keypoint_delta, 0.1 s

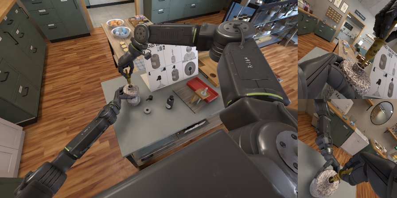R -106 392 436, 0 100 0, -97 0 -25, 6, tips 13 31 104, 20 49 105, 5 50 105, -8 34 49, -18 34 45. L -116 523 432, 77 26 58, 60 0 -80, 81, tips 13 14 101, 18 -89 104, 4 -87 106, -11 -85 103, -23 -83 88. Base. Head -25 54. Camera 1481, 0 81 59, 100 0 0

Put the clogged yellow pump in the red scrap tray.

R504440501494500497506499501t501513495i498492497m500493497r500501499l500501499 L501500500495501505503501494t498490502i500512503m500503501r500501500l500498499 B500500500
